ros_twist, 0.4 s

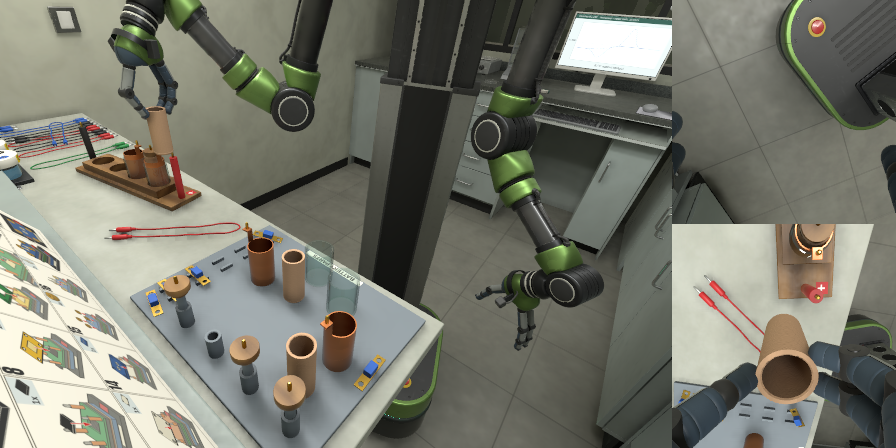R 319 -516 1113, -1 0 -100, -100 8 1, 32, tips 0 -24 145, 12 24 146, -12 25 147. L 166 314 674, -11 -10 -99, -69 -71 15, 126, tips 0 75 145, 12 -74 147, -12 -74 147. Base. Camera 876 93 1337, -79 -26 -56, -35 93 6

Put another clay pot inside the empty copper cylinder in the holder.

right_twist: {linear: {x: 0.000, y: -0.002, z: -0.001}, angular: {x: 0.00, y: 0.00, z: 0.00}}
right_gripper: {position: 0.017}
right_thumb: {thumb_x: 0.000, thumb_y: 0.000, thumb_z: 0.000}
right_index: {index_x: 0.000, index_y: 0.000, index_z: 0.000}
right_middle: {middle_x: 0.000, middle_y: 0.000, middle_z: 0.000}
left_twist: {linear: {x: 0.001, y: -0.001, z: 0.000}, angular: {x: 0.00, y: 0.00, z: 0.00}}
left_gripper: {position: 0.126}
left_thumb: {thumb_x: 0.000, thumb_y: 0.000, thumb_z: 0.000}
left_index: {index_x: 0.000, index_y: 0.000, index_z: 0.000}
left_middle: {middle_x: 0.000, middle_y: 0.000, middle_z: 0.000}
cmd_vel: {linear: {x: -0.096, y: -0.262}, angular: {z: -0.005}}
